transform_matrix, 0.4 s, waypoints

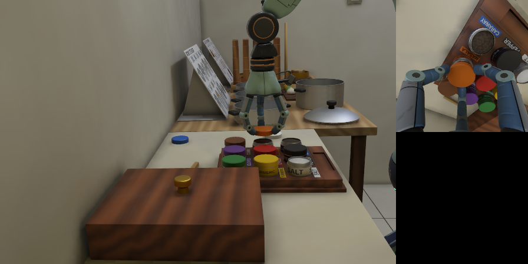R 374 57 92, 0 0 -100, -18 98 0, 48, tips 0 -34 145, 28 16 145, -26 15 145. Base. Camera 299 1046 367, 23 -93 -27, -97 -23 -6
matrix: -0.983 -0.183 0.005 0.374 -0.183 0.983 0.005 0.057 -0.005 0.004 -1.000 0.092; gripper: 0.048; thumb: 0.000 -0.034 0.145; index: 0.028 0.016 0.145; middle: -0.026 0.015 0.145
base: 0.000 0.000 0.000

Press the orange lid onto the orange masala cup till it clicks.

matrix: -0.985 -0.175 0.005 0.375 -0.175 0.985 0.004 0.060 -0.006 0.003 -1.000 0.072; gripper: 0.033; thumb: 0.000 -0.002 0.131; index: -0.010 -0.006 0.121; middle: 0.010 -0.006 0.121
